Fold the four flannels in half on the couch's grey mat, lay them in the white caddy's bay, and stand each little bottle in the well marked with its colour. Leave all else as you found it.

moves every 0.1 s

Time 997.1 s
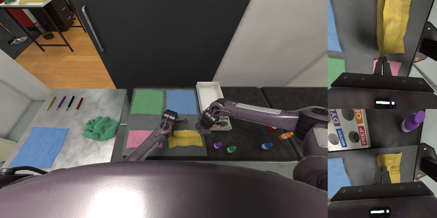C558 R559686319500600502499502400003e610575280 L508686319500600501499501400003e453622247

R501505504498500499500 L498505504498500500500
R501502501 L498503501
hold
R500500499 L498500499
hold
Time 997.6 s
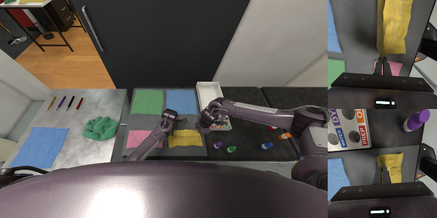C558 R559687320500600500499500400003e608576281 L508687320500600500499500400003e455621248

hold
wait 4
R501502499 L498502499
R501504499 L498504498
R501507498 L498507497
R501509497 L498510495
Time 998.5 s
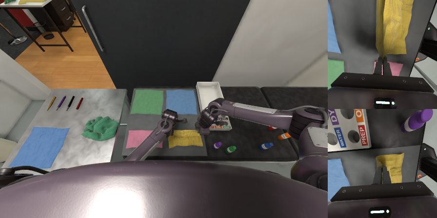C558 R559689320500600500499500400003e608577281 L508689320500600500499500400003e456621248

R501510496 L498510495
R502510497 L499510495
R502510496e496502503 L499511495
R501510495 L498511494
R500509495 L498510494
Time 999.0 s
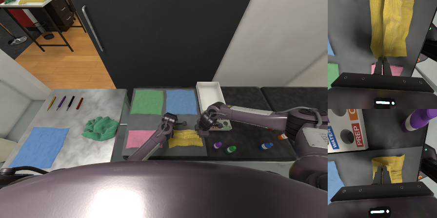C558 R559695318500600500499500400003e606579281 L509694318500600500499500400003e456621246

R501510495 L498510494
R501510495 L498510495
R501510495 L498510495
R501510495 L498510494
R501509495 L498510494
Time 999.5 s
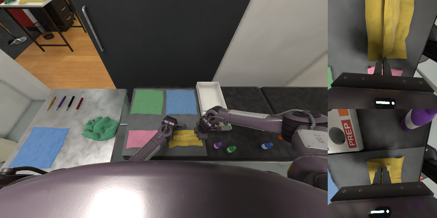C558 R559700316500600500499500400003e605582281 L509699316500600500499500400003e457621245

R501507496 L498508495
R501505497 L498506496
hold
hold
R501500499
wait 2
R501502499 L498502498
